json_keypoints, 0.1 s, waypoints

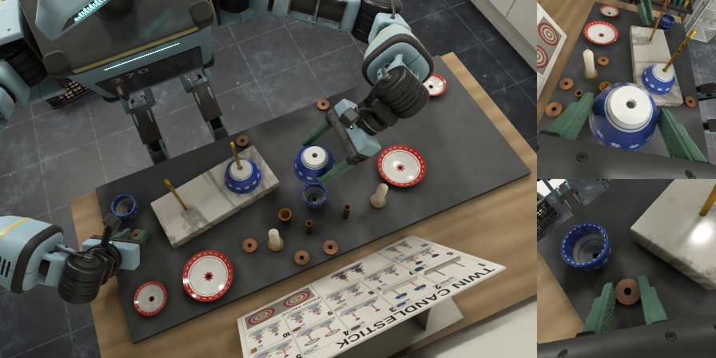R 468 -167 32, -55 31 -77, 49 87 0, 30. L 525 255 165, -3 -76 -65, -100 3 0, 82. Base. Camera 886 70 916, -43 9 -90, 37 92 -8
{"right": {"points": [534.6, -204.4, 124.2, 455.9, -188.7, 31.6, 480.6, -145.2, 31.5]}, "left": {"points": [528.4, 345.7, 243.6, 474.6, 256.3, 165.5, 576.1, 253.1, 165.3]}, "base": [0.0, 0.0, 0.000]}

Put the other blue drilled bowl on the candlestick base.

{"right": {"points": [534.8, -204.1, 124.1, 462.7, -175.9, 31.8, 472.6, -158.0, 31.8]}, "left": {"points": [537.7, 229.2, 273.2, 467.9, 154.1, 195.7, 556.4, 128.8, 195.1]}, "base": [0.2, -0.2, 0.000]}
